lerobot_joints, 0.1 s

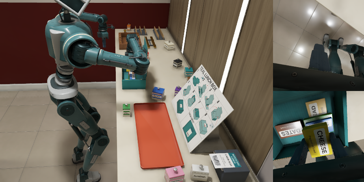R joints 74 23 -79 106 78 -99 100, 400 -47 945, -1 -2 -100, -33 -94 2, 47. L joints 80 85 -82 131 87 -88 47, 321 332 970, 1 0 -100, 0 -100 0, 0. Torso joints 418. Base. Camera -124 -1308 1678, 34 76 -56, 92 -40 2
{"right_j1.pos": 74.3, "right_j2.pos": 23.3, "right_j3.pos": -79.5, "right_j4.pos": 105.7, "right_j5.pos": 77.5, "right_j6.pos": -99.0, "right_j7.pos": 99.6, "right_grip.pos": 43, "left_j1.pos": 79.7, "left_j2.pos": 84.8, "left_j3.pos": -82.5, "left_j4.pos": 131.2, "left_j5.pos": 87.2, "left_j6.pos": -88.1, "left_j7.pos": 46.6, "left_grip.pos": 0, "t1.pos": 417.8, "forward.pos": 0.0, "left.pos": 0.0, "turn_left.pos": 0.0}

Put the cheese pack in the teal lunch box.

{"right_j1.pos": 75.4, "right_j2.pos": 11.3, "right_j3.pos": -80.2, "right_j4.pos": 90.8, "right_j5.pos": 75.5, "right_j6.pos": -98.0, "right_j7.pos": 97.2, "right_grip.pos": 34, "left_j1.pos": 79.6, "left_j2.pos": 84.9, "left_j3.pos": -82.5, "left_j4.pos": 131.2, "left_j5.pos": 87.2, "left_j6.pos": -88.0, "left_j7.pos": 46.5, "left_grip.pos": 0, "t1.pos": 417.8, "forward.pos": -0.1, "left.pos": 0.2, "turn_left.pos": 0.0}
